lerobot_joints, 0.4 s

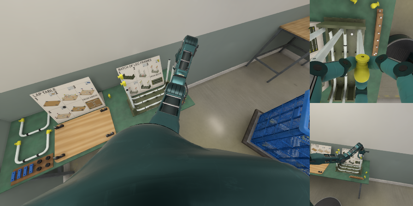R joints 30 58 60 10 -81 164, 620 -299 365, -3 -1 -100, -98 22 3, 15, tips 0 -15 152, 13 8 152, -15 9 152. Torso joints 721. Base. Camera 95 -13 899, 48 -10 -87, -20 -98 0
{"j1.pos": 30.4, "j2.pos": 57.9, "j3.pos": 60.5, "j4.pos": 10.3, "j5.pos": -81.1, "j6.pos": 163.7, "grip.pos": 10, "thumb_x.pos": 0.0, "thumb_y.pos": -15.0, "thumb_z.pos": 151.7, "index_x.pos": 13.2, "index_y.pos": 7.6, "index_z.pos": 151.9, "middle_x.pos": -15.1, "middle_y.pos": 8.7, "middle_z.pos": 152.0, "t1.pos": 721.1, "forward.pos": 0.0, "left.pos": 0.0, "turn_left.pos": 0.0}

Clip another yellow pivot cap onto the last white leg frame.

{"j1.pos": 30.4, "j2.pos": 56.2, "j3.pos": 59.8, "j4.pos": 10.3, "j5.pos": -78.4, "j6.pos": 163.5, "grip.pos": 0, "thumb_x.pos": 0.0, "thumb_y.pos": 4.1, "thumb_z.pos": 141.6, "index_x.pos": -12.8, "index_y.pos": -6.4, "index_z.pos": 134.9, "middle_x.pos": 11.8, "middle_y.pos": -6.2, "middle_z.pos": 133.1, "t1.pos": 721.1, "forward.pos": 0.0, "left.pos": 0.0, "turn_left.pos": 0.0}
